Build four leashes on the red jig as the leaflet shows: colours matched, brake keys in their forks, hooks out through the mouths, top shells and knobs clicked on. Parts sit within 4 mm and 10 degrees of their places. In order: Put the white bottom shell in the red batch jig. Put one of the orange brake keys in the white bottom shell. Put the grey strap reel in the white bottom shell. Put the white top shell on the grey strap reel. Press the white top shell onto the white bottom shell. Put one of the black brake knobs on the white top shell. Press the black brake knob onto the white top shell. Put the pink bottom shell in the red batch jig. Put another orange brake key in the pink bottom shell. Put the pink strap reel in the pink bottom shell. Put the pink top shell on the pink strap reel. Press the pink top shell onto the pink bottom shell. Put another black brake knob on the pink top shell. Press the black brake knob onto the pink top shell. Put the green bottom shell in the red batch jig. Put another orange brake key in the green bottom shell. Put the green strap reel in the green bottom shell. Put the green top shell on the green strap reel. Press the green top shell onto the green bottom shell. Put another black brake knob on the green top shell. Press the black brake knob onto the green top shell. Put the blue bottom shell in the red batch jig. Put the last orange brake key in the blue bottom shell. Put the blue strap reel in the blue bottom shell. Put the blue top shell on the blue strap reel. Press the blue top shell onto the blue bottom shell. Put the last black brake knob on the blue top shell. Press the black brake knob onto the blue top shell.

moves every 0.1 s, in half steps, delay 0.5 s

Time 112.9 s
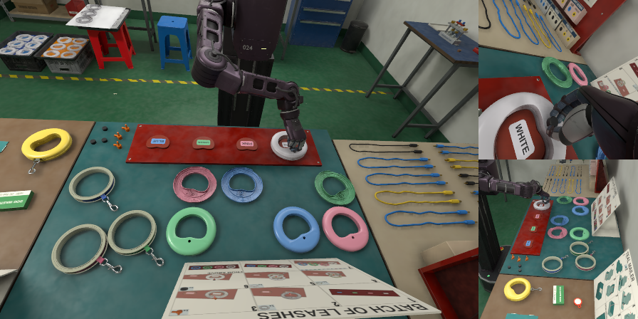C550 R562649392497600499554500416012t513526604i520551605m506550606r492534550l482534545e485586405

Rt500498500i500502500m500502500
Rt500496500i500504500m500505500
Rt500492500i500508500m500511500r500500501l500500501
Rt500494500m500509500r500500502
Rt500497500
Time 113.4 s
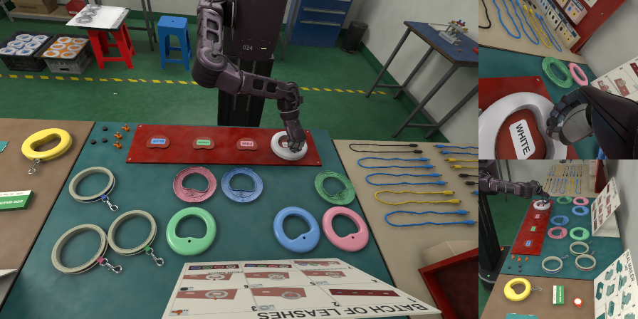C550 R562649393497600499554500416012t513526604i520552606m506550606r492534550l482534545e485586405

Rm500501500r500500502l500500501
Rl500500501
Ri499500500r500500502l500500501
Rl500500501
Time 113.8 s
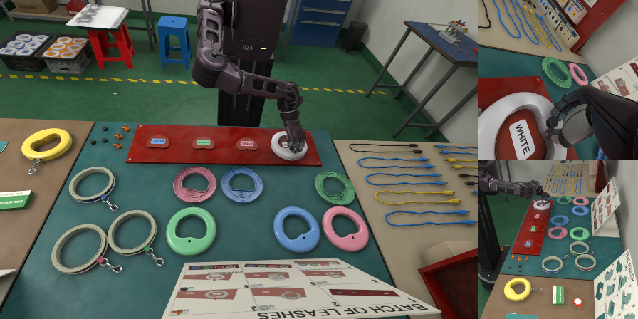C550 R562649393497600499554500416024t513521604i520557605m506557606r492534551l482534546e485586405

Rr500500502l500500501
R500492502l500500501
R502482502l500500501e504484498
R506480495e506482497
R511488485502500498500e504486498
R514494479l501499501e506496499
R514498479500500498500
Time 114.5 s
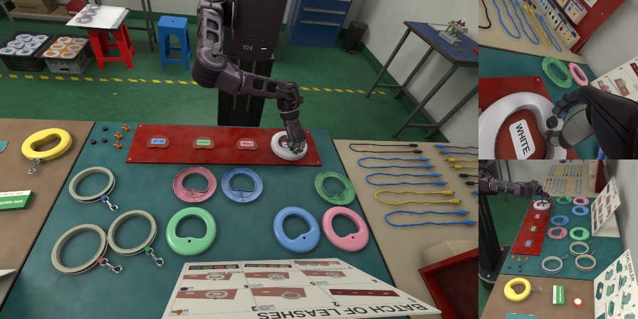C550 R562649393497600499554500416028t513519604i520560605m506560606r492534554l482534548e485586405

R513504487500498498500
R508510495
R502512500500500498500
R500512502
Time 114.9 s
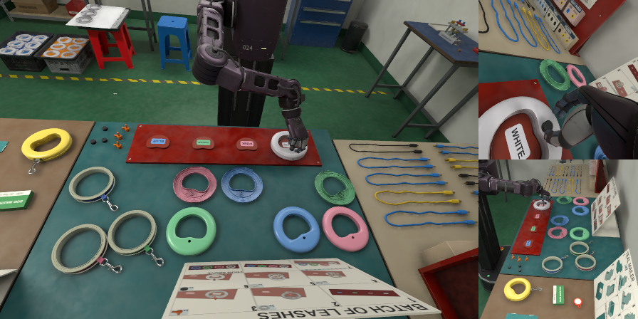C550 R563646391498600499554501416028t513519604i520560605m506560606r492534555l481534549e486583405

R500516502
R500518502t499499501
R500518500
R500518500
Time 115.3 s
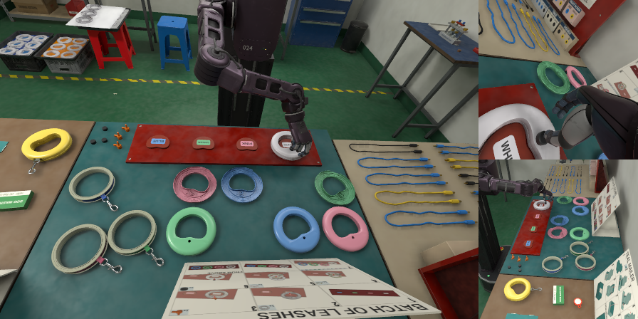C550 R565647388500600500555500416028t513519604i520560605m506560606r492534555l482533550e487584405

R498516500
R498514500
R500506500t501498501
R500494500t500497501
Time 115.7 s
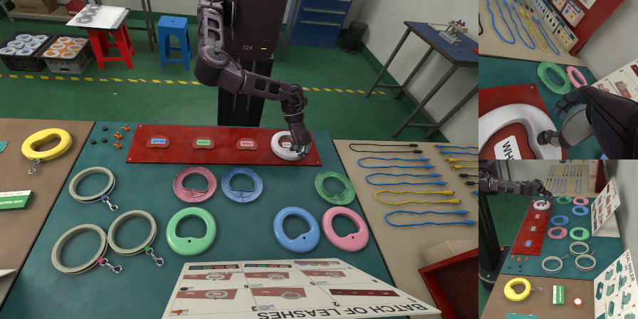C550 R565647388500600500555500416027t512520604i520560605m506560606r492534555l482533550e487585405

R500484500
R500474502t500499500
R500474502
R500480502t500501500
R500488502t500501500
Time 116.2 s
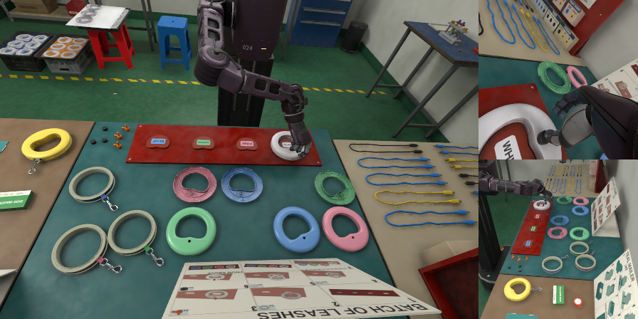C550 R565647388500600500555500416027t513520605i520560605m506560606r492534555l482533550e487585405

hold
hold
R502500502
hold
